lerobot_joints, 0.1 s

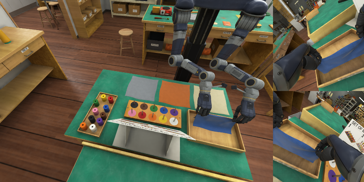R joints -15 31 -20 73 -12 -62 41, 592 28 120, 14 12 -98, 99 -1 14, 0, tips 16 46 121, 21 58 125, 4 56 125, -12 52 121, -27 54 109. L joints -25 27 45 84 3 -63 -22, 597 212 121, 15 -12 -98, -99 0 -15, 0, tips 15 -48 121, 21 -58 125, 3 -55 124, -12 -52 121, -28 -54 109. Torso joints 674. Base. Camera 1085 -312 836, -62 -13 -77, -21 98 0
{"right_j1.pos": -15.3, "right_j2.pos": 30.5, "right_j3.pos": -20.5, "right_j4.pos": 73.1, "right_j5.pos": -12.0, "right_j6.pos": -61.8, "right_j7.pos": 41.0, "right_grip.pos": 0, "right_thumb_x.pos": 15.5, "right_thumb_y.pos": 46.1, "right_thumb_z.pos": 121.1, "right_index_x.pos": 21.0, "right_index_y.pos": 58.0, "right_index_z.pos": 125.1, "right_middle_x.pos": 4.0, "right_middle_y.pos": 55.8, "right_middle_z.pos": 124.7, "right_ring_x.pos": -12.4, "right_ring_y.pos": 51.5, "right_ring_z.pos": 121.2, "right_little_x.pos": -27.2, "right_little_y.pos": 54.3, "right_little_z.pos": 109.5, "left_j1.pos": -25.5, "left_j2.pos": 26.9, "left_j3.pos": 44.6, "left_j4.pos": 84.2, "left_j5.pos": 3.3, "left_j6.pos": -62.7, "left_j7.pos": -21.9, "left_grip.pos": 0, "left_thumb_x.pos": 15.4, "left_thumb_y.pos": -47.9, "left_thumb_z.pos": 120.6, "left_index_x.pos": 21.3, "left_index_y.pos": -58.2, "left_index_z.pos": 125.4, "left_middle_x.pos": 3.5, "left_middle_y.pos": -55.4, "left_middle_z.pos": 124.3, "left_ring_x.pos": -12.4, "left_ring_y.pos": -51.8, "left_ring_z.pos": 121.1, "left_little_x.pos": -27.9, "left_little_y.pos": -54.0, "left_little_z.pos": 109.1, "t1.pos": 673.9, "forward.pos": 0.0, "left.pos": 0.0, "turn_left.pos": 0.0}

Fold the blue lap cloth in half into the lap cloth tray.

{"right_j1.pos": -15.4, "right_j2.pos": 31.5, "right_j3.pos": -20.3, "right_j4.pos": 76.3, "right_j5.pos": -11.3, "right_j6.pos": -65.8, "right_j7.pos": 39.8, "right_grip.pos": 0, "right_thumb_x.pos": 19.2, "right_thumb_y.pos": 69.5, "right_thumb_z.pos": 108.0, "right_index_x.pos": 19.8, "right_index_y.pos": 40.2, "right_index_z.pos": 117.6, "right_middle_x.pos": 4.6, "right_middle_y.pos": 46.9, "right_middle_z.pos": 120.5, "right_ring_x.pos": -12.4, "right_ring_y.pos": 51.4, "right_ring_z.pos": 121.3, "right_little_x.pos": -27.0, "right_little_y.pos": 54.3, "right_little_z.pos": 109.5, "left_j1.pos": -26.6, "left_j2.pos": 28.6, "left_j3.pos": 45.9, "left_j4.pos": 87.5, "left_j5.pos": 1.8, "left_j6.pos": -67.0, "left_j7.pos": -21.9, "left_grip.pos": 0, "left_thumb_x.pos": 19.3, "left_thumb_y.pos": -70.1, "left_thumb_z.pos": 108.0, "left_index_x.pos": 19.8, "left_index_y.pos": -39.3, "left_index_z.pos": 117.2, "left_middle_x.pos": 4.2, "left_middle_y.pos": -48.1, "left_middle_z.pos": 120.9, "left_ring_x.pos": -12.4, "left_ring_y.pos": -52.7, "left_ring_z.pos": 121.1, "left_little_x.pos": -27.8, "left_little_y.pos": -54.0, "left_little_z.pos": 109.1, "t1.pos": 674.0, "forward.pos": -0.1, "left.pos": 0.1, "turn_left.pos": 0.0}
